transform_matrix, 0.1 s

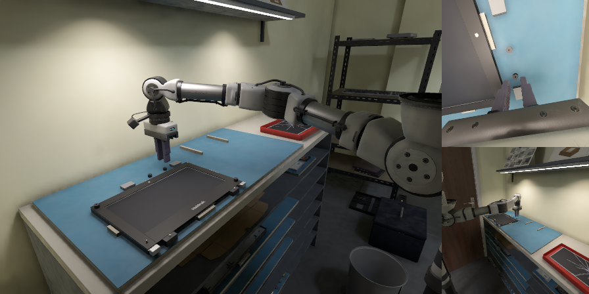R 896 -13 59, 0 0 -100, 99 -11 0, 21. Base. Camera 345 513 376, 49 -79 -36, -85 -52 -2
matrix: 0.112 0.994 0.002 0.896 0.994 -0.112 0.003 -0.013 0.003 0.002 -1.000 0.059; gripper: 0.021
base: 0.000 0.000 0.000

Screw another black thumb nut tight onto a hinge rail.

matrix: 0.114 0.994 0.003 0.896 0.994 -0.114 0.002 -0.013 0.003 0.003 -1.000 0.043
